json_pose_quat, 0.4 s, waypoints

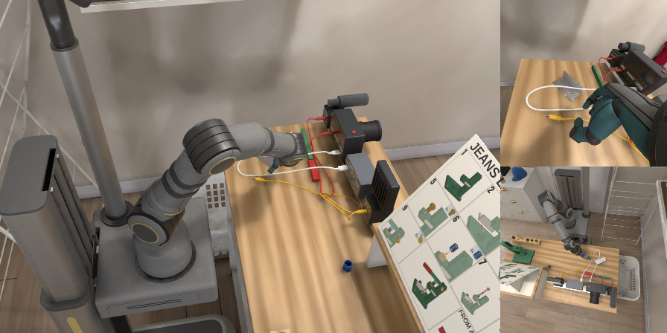R 382 235 81, -40 16 -90, 66 74 -16, 12, tips 14 22 91, 14 57 92, 5 36 62. Base. Camera 155 -694 1030, 12 70 -70, 99 -17 0
{"arm": {"position": [0.382, 0.235, 0.081], "rotation": [0.222, -0.362, -0.905, -0.002], "gripper": 0.012, "thumb": [0.014, 0.022, 0.091], "index": [0.014, 0.057, 0.092], "middle": [0.005, 0.036, 0.062]}, "base": [0.000, 0.000, 0.000]}

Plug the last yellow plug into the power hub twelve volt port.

{"arm": {"position": [0.372, 0.250, 0.063], "rotation": [0.229, -0.239, -0.943, 0.032], "thumb": [0.014, 0.022, 0.090], "index": [0.014, 0.056, 0.092]}}
